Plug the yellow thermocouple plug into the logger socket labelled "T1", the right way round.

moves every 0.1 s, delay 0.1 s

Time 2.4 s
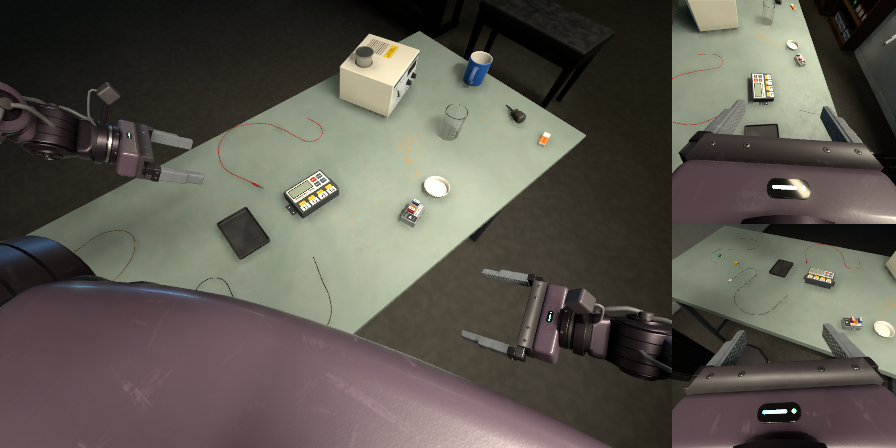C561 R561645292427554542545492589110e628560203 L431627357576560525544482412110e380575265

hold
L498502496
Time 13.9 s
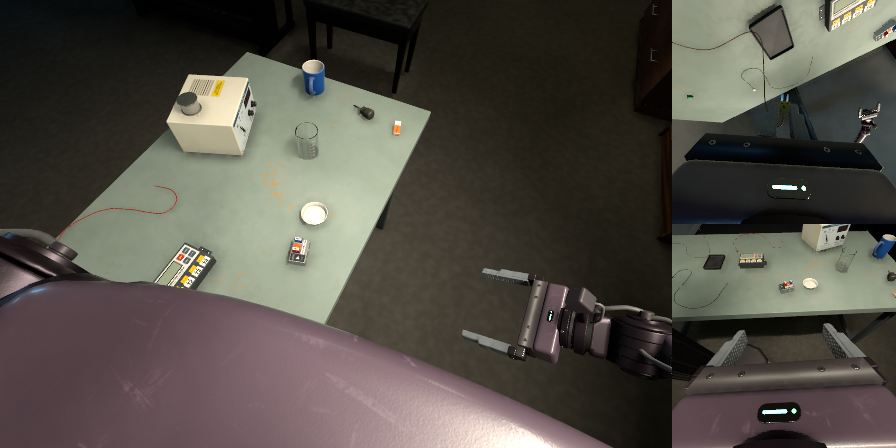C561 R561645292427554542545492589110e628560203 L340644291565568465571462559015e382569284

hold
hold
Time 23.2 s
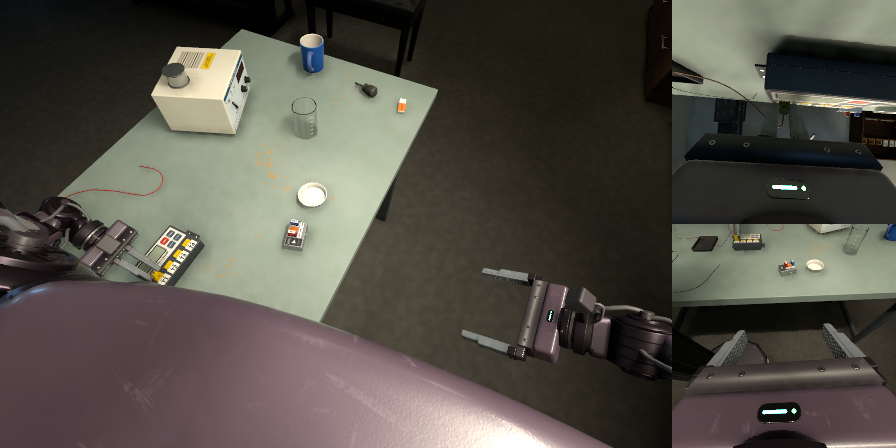C561 R561645292427554542545492589110e628560203 L399676317577552463544500590015e392581294

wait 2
L501500499500500500521
hold
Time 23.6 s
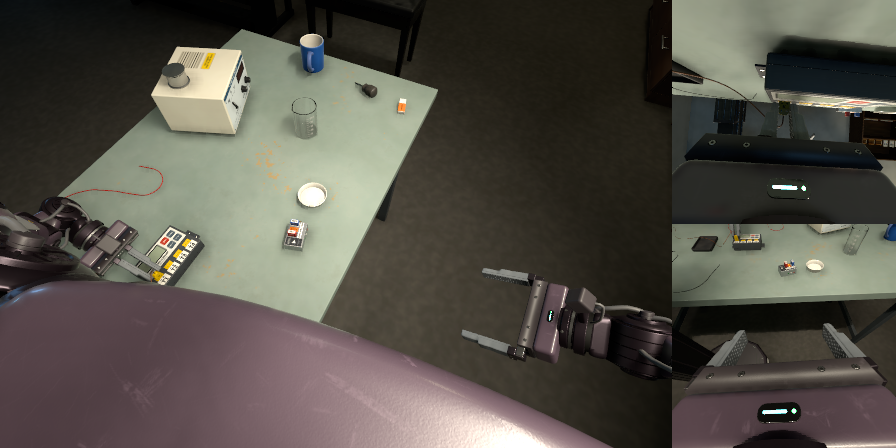C561 R561645292427554542545492589110e628560203 L399676317577552462544501590015e392581294

hold
hold
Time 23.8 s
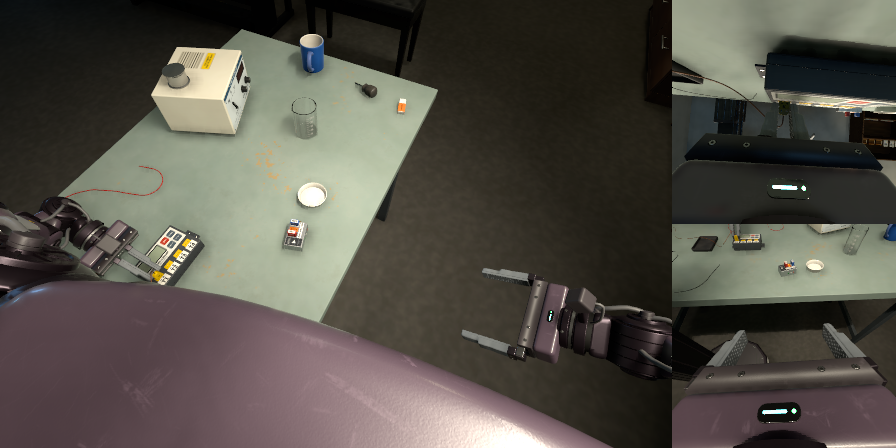C561 R561645292427554542545492589110e628560203 L399676317577552462544501590017e392582294

hold
L500500499
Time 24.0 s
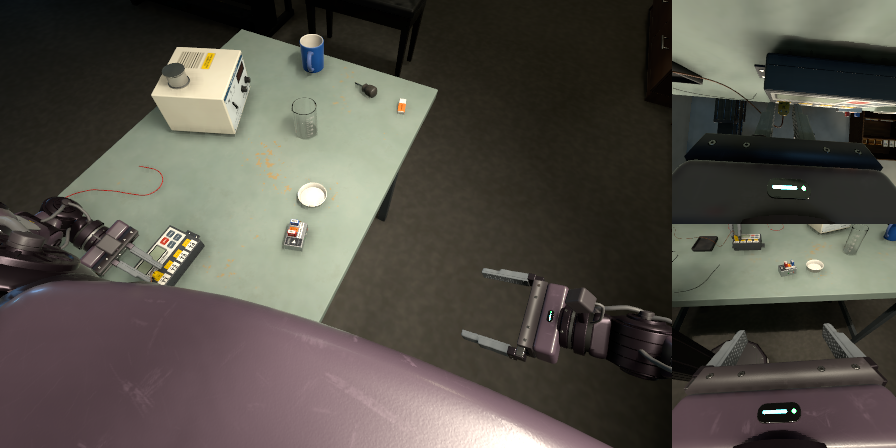C561 R561645292427554542545492589110e628560203 L400676317577552462544501590036e392582294

hold
L499496499
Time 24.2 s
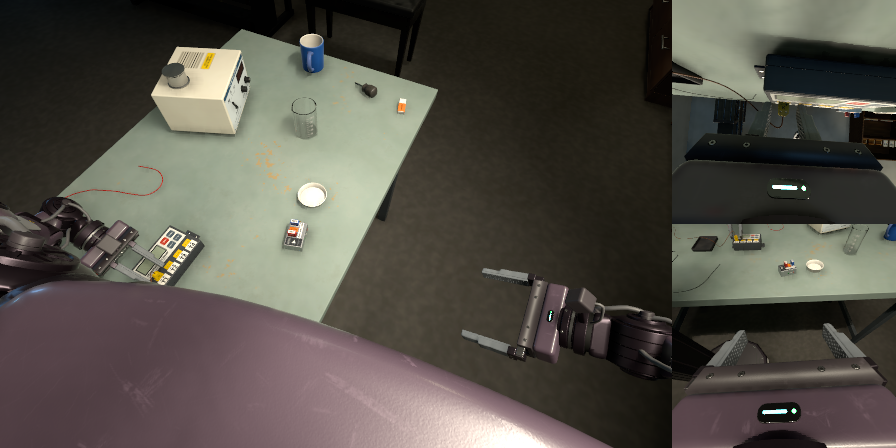C561 R561645292427554542545492589110e628560203 L399676317577552462544501590036e392582294

L498493500
L495487501
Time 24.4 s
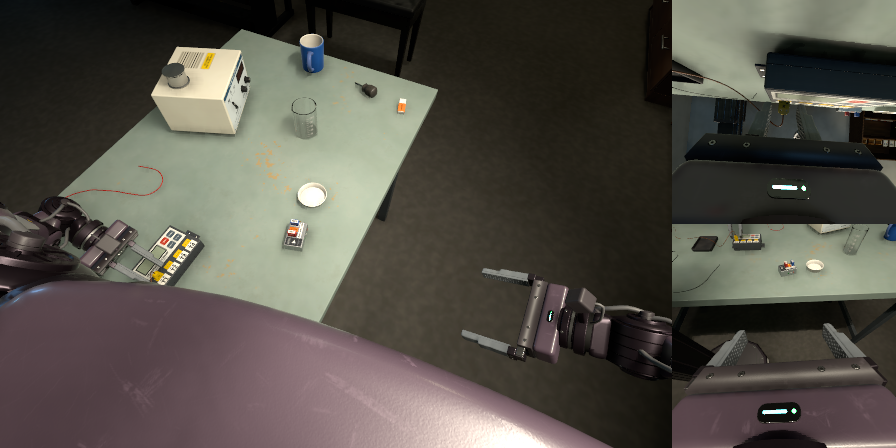C561 R561645292427554542545492589110e628560203 L399674317577552462544501590036e391581294

L491481503
L486475506
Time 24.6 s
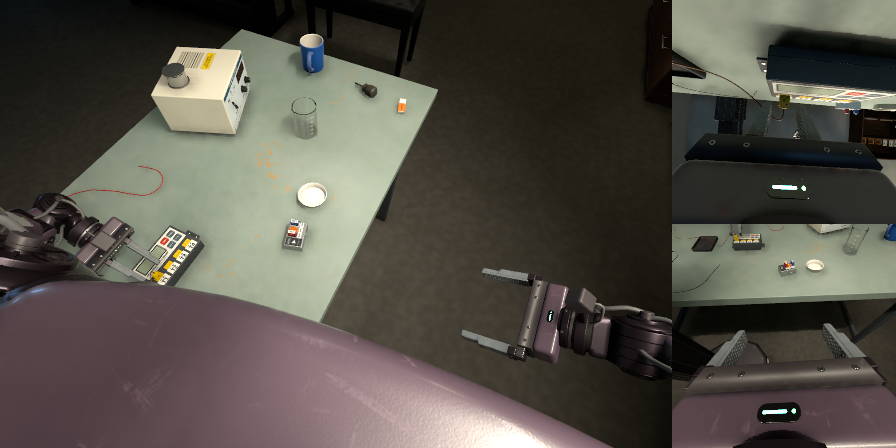C561 R561645292427554542545492589110e628560203 L396670318577552462544500590036e390578294

L483470508
L481469508
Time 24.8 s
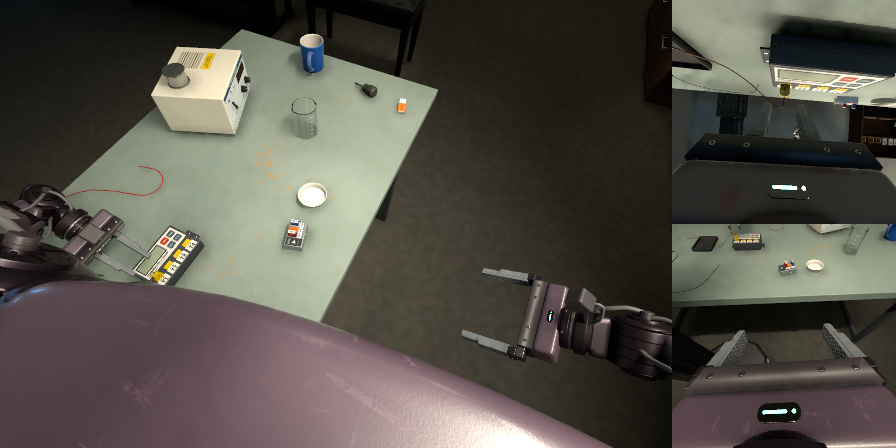C561 R561645292427554542545492589110e628560203 L393665320577552463543501590036e388574294

L481471508
L485477506
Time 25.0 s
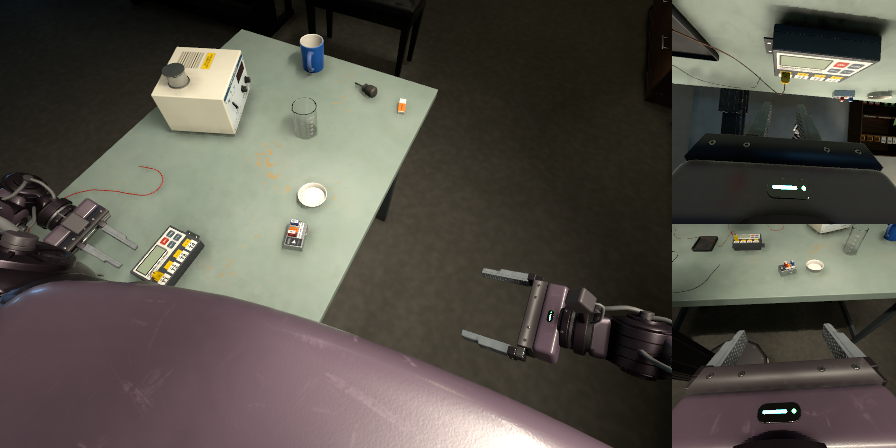C561 R561645292427554542545492589110e628560203 L389658322577552463544500590036e387571293

L491485503
L497493501
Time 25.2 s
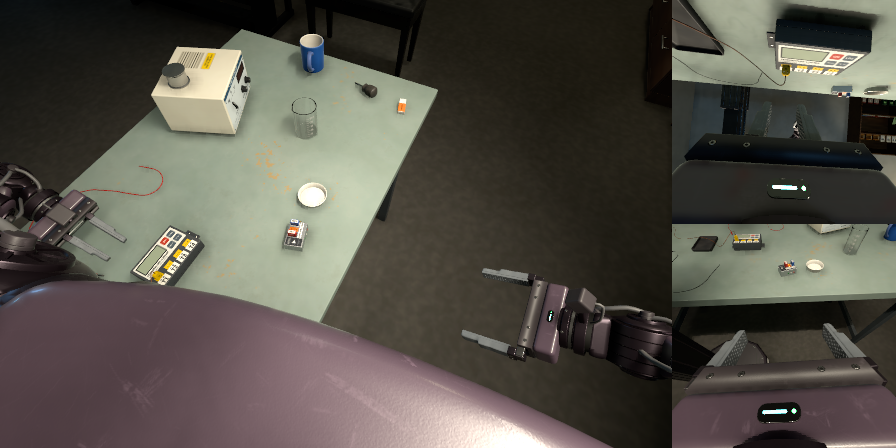C561 R561645292427554542545492589110e628560203 L386655323577552463544501590036e386570293

hold
hold
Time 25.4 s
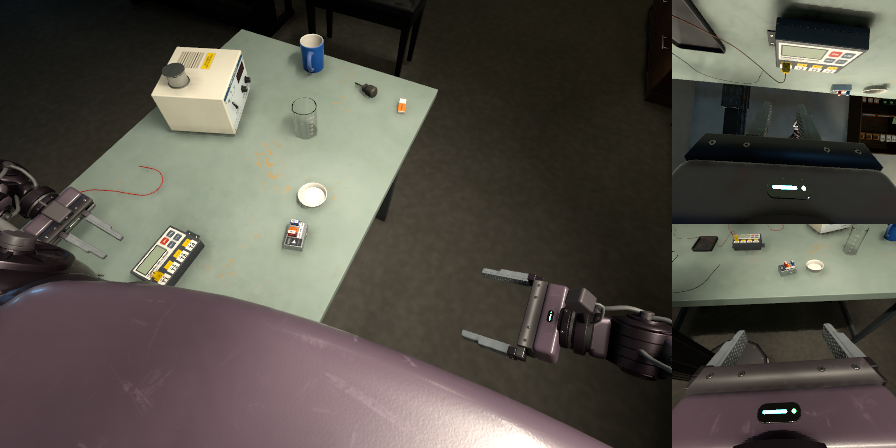C561 R561645292427554542545492589110e628560203 L386655323577552463544501590036e386570293

hold
hold
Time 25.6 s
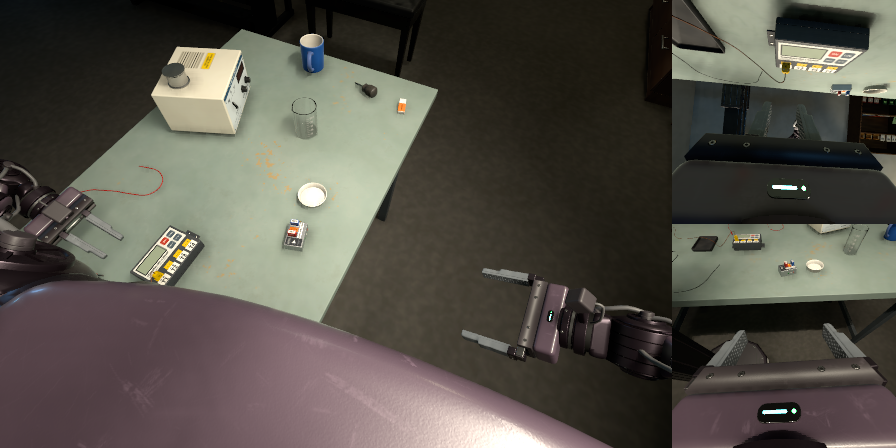C561 R561645292427554542545492589110e628560203 L386655323577552463544500590036e386570293

hold
hold
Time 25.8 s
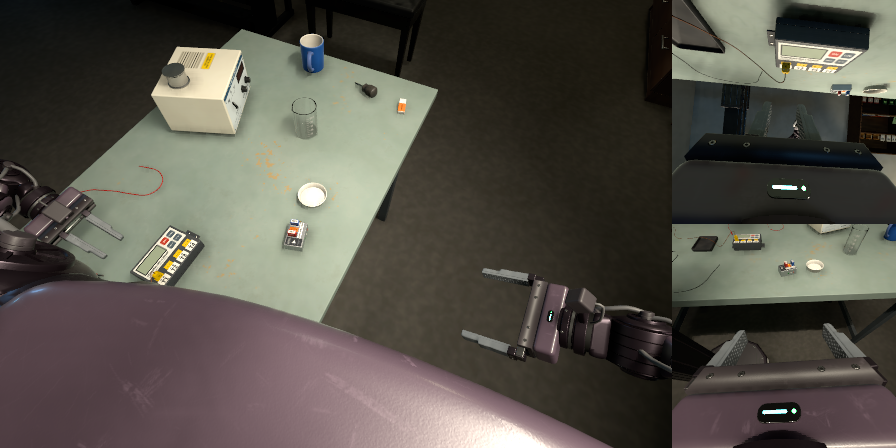C561 R561645292427554542545492589110e628560203 L386655323577552463544500590036e386570293

hold
hold
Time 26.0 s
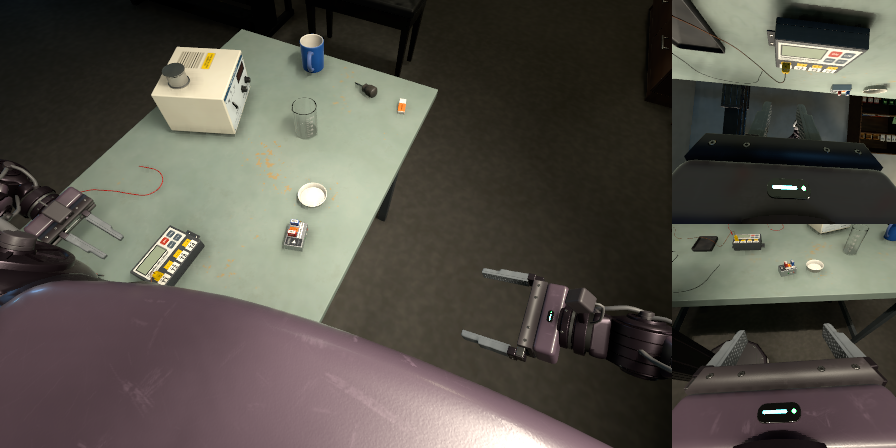C561 R561645292427554542545492589110e628560203 L386655323577552462544501590036e386570293

hold
hold
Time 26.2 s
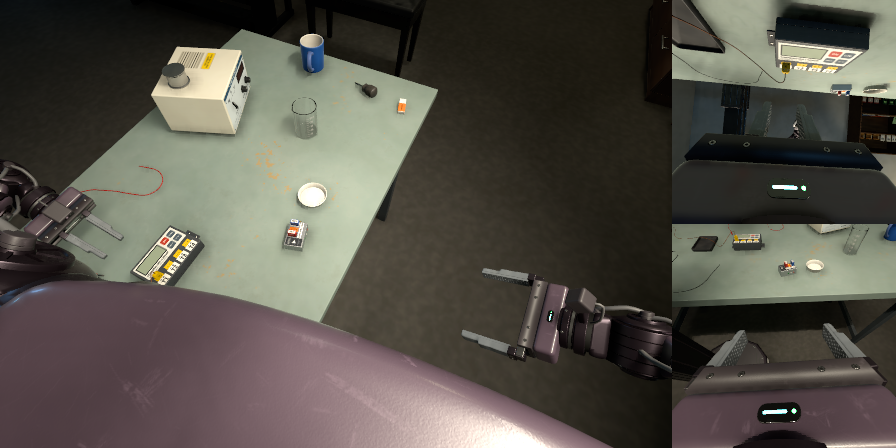C561 R561645292427554542545492589110e628560203 L386655323577552462544501590036e386570293

done
